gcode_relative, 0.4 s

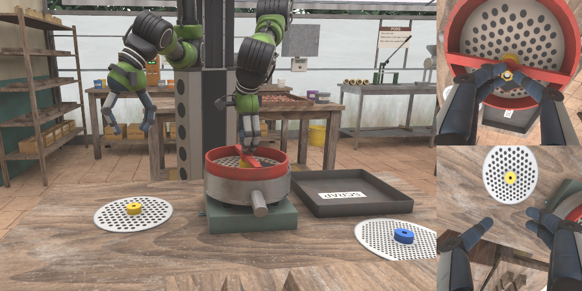R 274 -491 1032, 0 0 -100, 4 100 0, 50, tips 0 -34 146, 12 33 147, -12 33 147. L 400 -227 970, 8 -2 -100, -93 36 -8, 8, tips 0 13 145, 12 -12 146, -12 -12 146. Base. Camera 1016 -774 1189, -78 57 -26, 59 81 0

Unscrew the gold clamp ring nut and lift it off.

T1 G91 G1 X0.0 Y0.0 Z0.0 A0.0 B0.0 C0.0 S49.7
T2 G91 G1 X0.1 Y-1.3 Z-0.2 A-0.1 B0.2 C49.6 S0.0
